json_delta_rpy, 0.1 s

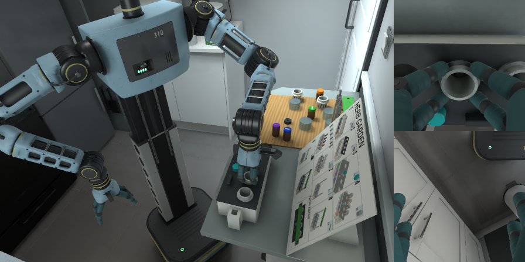R 212 -320 -6, 0 0 -100, 0 100 0, 112, tips 19 -66 131, 19 66 131, -19 66 131, -19 -66 131. L 482 75 91, 0 0 -100, 55 -84 0, 21, tips 19 19 131, 19 -19 131, -19 -19 131, -19 20 131. Base. Camera 906 -324 761, -68 38 -62, 57 81 -14

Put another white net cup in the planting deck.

{"left": {"position": {"x": 0.0, "y": 0.5, "z": 5.2}, "grip": 0.33, "thumb": {"thumb_x": 0.7, "thumb_y": 2.1, "thumb_z": -0.1}, "index": {"index_x": 0.0, "index_y": -1.0, "index_z": -0.1}, "middle": {"middle_x": 0.0, "middle_y": -1.2, "middle_z": -0.1}, "ring": {"ring_x": 0.0, "ring_y": 1.5, "ring_z": 0.0}}}
